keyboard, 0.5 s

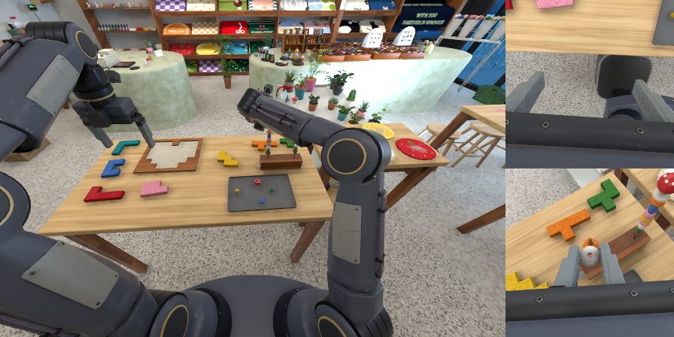R 63 387 620, 29 71 64, 91 0 -42, 24. L -345 293 377, 0 100 0, 100 0 1, 110. Camera 670, 0 73 69, 100 0 0

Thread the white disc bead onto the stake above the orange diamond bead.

R> d11 f4 w25 x8
